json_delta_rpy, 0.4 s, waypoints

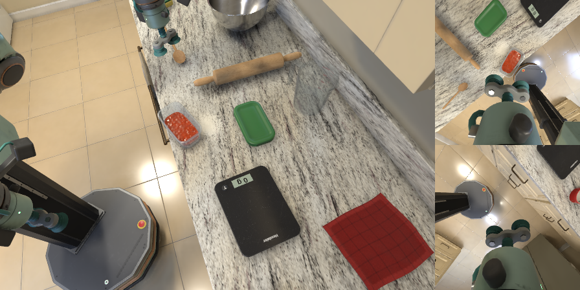R 449 24 314, 5 12 -99, 97 23 8, 40. L 426 461 331, 11 -2 -99, -18 -98 0, 40. Camera 793 59 748, -28 43 -86, 89 44 -8

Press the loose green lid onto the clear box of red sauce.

{"left": {"position": {"x": 6.6, "y": 3.3, "z": -7.1}, "rotation": {"roll": 1.6, "pitch": -1.3, "yaw": -4.0}}}
